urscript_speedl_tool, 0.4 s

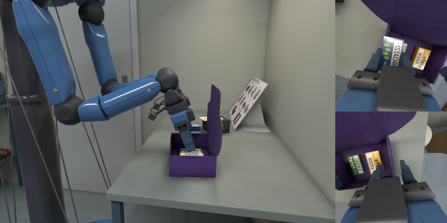R 74 291 719, 34 94 -2, -5 0 -100, 50. L 84 287 925, 40 91 4, 7 1 -100, 54. Base. Camera 412, 0 24 97, 100 0 0

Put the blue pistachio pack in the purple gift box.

speedl(in_tool([0.001, 0.000, 0.000, 0.00, 0.00, 0.00]), a=5) # right
rq_move(131) # right
speedl(in_tool([0.001, 0.092, 0.018, -0.11, 0.00, 0.24]), a=5) # left
rq_move(114) # left
set_base([0.000, 0.000, 0.000])
